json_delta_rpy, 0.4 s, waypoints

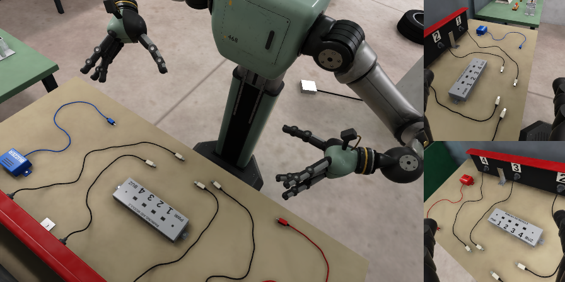R 486 -142 418, 62 63 -46, 61 -76 -22, 126, tips 0 -74 145, 23 103 129, 0 73 147, -23 103 129. L 419 261 358, 30 -91 -28, -95 -30 -4, 126, tips 0 76 145, 23 -103 129, 0 -74 147, -23 -103 129. Base. Camera 826 247 853, -54 -23 -81, -54 83 12

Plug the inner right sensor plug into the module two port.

{"right": {"position": {"x": 3.2, "y": -6.1, "z": -34.9}, "rotation": {"roll": 20.9, "pitch": 29.5, "yaw": -9.6}, "grip": 0.79, "thumb": {"thumb_x": 0.0, "thumb_y": 14.8, "thumb_z": 0.2}, "index": {"index_x": 0.0, "index_y": 0.5, "index_z": -0.2}, "middle": {"middle_x": 0.0, "middle_y": -16.1, "middle_z": 0.2}, "ring": {"ring_x": 0.0, "ring_y": 0.5, "ring_z": -0.2}}, "left": {"position": {"x": -0.1, "y": -0.2, "z": 0.1}, "rotation": {"roll": 0.0, "pitch": -0.1, "yaw": 0.0}, "thumb": {"thumb_x": 0.0, "thumb_y": 0.2, "thumb_z": -0.2}, "index": {"index_x": 0.0, "index_y": -0.5, "index_z": -0.1}, "ring": {"ring_x": 0.0, "ring_y": -0.5, "ring_z": -0.1}}, "base": {"forward": 0.2, "left": 0.0, "turn_left": 0.0}}
